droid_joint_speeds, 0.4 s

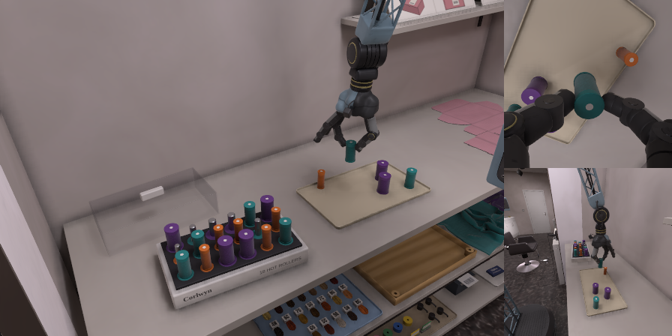R joints 10 60 -2 98 10 19 -44, 733 -126 187, 7 2 -100, 92 40 7, 26, tips 0 -25 175, 30 100 175, 0 24 177, -30 100 175. Torso joints 874. Camera -17 663 750, 74 -43 -52, -53 -85 -5

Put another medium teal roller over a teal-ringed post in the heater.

[-0.37, -0.10, -0.02, 0.21, 0.11, -0.12, 0.16, 0.93, 0.000, 0.000, 0.000, 0.000, 0.000, 0.000, 0.000, 0.000, 0.000, 0.000, 0.000, 0.000, 0.001]
